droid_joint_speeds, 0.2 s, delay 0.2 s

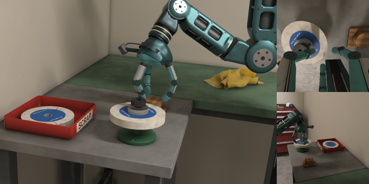R joints 1 -10 132 28 -91 142, 347 46 109, 1 0 -100, -70 -71 -1, 56, tips 0 -33 151, 33 19 153, -33 19 152. Torso joints 791. Base. Camera 364 1029 434, 2 -95 -31, -100 -4 6

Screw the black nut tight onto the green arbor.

[-0.18, 0.37, -0.18, 0.27, -0.37, -0.29, 0.60, 0.000, -0.008, 0.002, -0.006, -0.002, -0.003, 0.000, 0.000, 0.000, 0.000, -0.001, 0.000, 0.00]
